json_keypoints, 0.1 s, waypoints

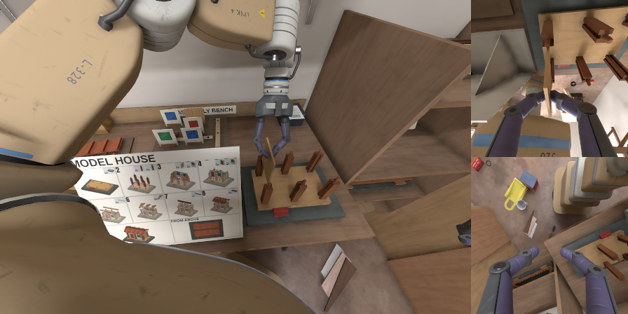R 293 -296 288, -1 0 -100, 1 100 0, 34, tips 0 -25 146, 0 26 147. L 383 65 229, -46 -20 -87, 46 -88 -4, 0, tips 0 6 144, 0 -8 145. Base. Head 25 50. Camera 89 31 550, 58 27 -77, 42 -91 0
{"right": {"points": [293.6, -295.9, 407.5, 292.4, -322.7, 287.4, 292.8, -268.4, 287.6], "thumb": [0.0, -25.3, 146.2], "index": [0.0, 25.5, 146.7]}, "left": {"points": [437.6, 89.0, 333.3, 387.6, 56.1, 228.8, 378.3, 73.8, 229.6], "thumb": [0.0, 6.4, 144.5], "index": [0.0, -8.1, 145.2]}, "base": [0.0, 0.0, 0.000], "head": [0.435, 0.873]}

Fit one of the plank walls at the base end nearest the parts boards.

{"right": {"points": [292.0, -295.9, 407.6, 292.5, -322.9, 287.5, 292.7, -267.7, 287.7], "thumb": [0.0, -25.6, 146.2], "index": [0.0, 25.4, 146.7]}, "left": {"points": [437.5, 89.2, 326.2, 387.6, 56.3, 221.6, 378.3, 74.0, 222.4], "thumb": [0.0, -16.7, 130.4], "index": [0.0, 28.3, 119.9]}, "head": [0.433, 0.873]}
